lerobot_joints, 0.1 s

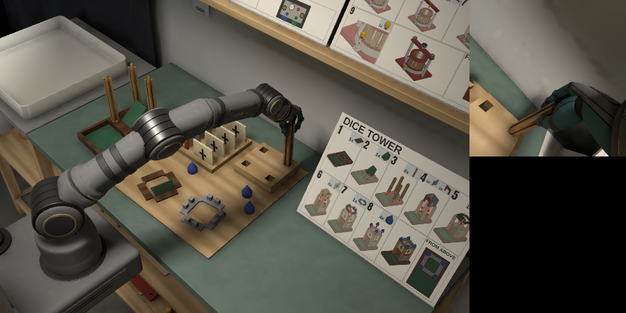R joints 26 55 29 57 -20 31 -7, 700 -87 162, 8 1 -100, 100 5 8, 13, tips 11 26 105, 18 52 104, 3 52 103. Torso joints 578. Base. Camera -201 -800 1119, 51 53 -68, 71 -70 0
{"j1.pos": 26.2, "j2.pos": 55.2, "j3.pos": 28.9, "j4.pos": 57.4, "j5.pos": -19.7, "j6.pos": 31.0, "j7.pos": -6.9, "grip.pos": 16, "thumb_x.pos": 11.3, "thumb_y.pos": 26.4, "thumb_z.pos": 105.4, "index_x.pos": 18.0, "index_y.pos": 52.3, "index_z.pos": 104.2, "middle_x.pos": 3.1, "middle_y.pos": 51.5, "middle_z.pos": 102.9, "t1.pos": 578.3, "forward.pos": 0.0, "left.pos": 0.0, "turn_left.pos": 0.0}

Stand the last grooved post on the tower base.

{"j1.pos": 26.2, "j2.pos": 54.1, "j3.pos": 29.2, "j4.pos": 56.6, "j5.pos": -19.4, "j6.pos": 32.8, "j7.pos": -6.9, "grip.pos": 0, "thumb_x.pos": 11.9, "thumb_y.pos": 40.0, "thumb_z.pos": 101.3, "index_x.pos": 17.8, "index_y.pos": 45.9, "index_z.pos": 101.8, "middle_x.pos": 3.5, "middle_y.pos": 45.1, "middle_z.pos": 99.7, "t1.pos": 578.3, "forward.pos": 0.0, "left.pos": -0.2, "turn_left.pos": 0.0}
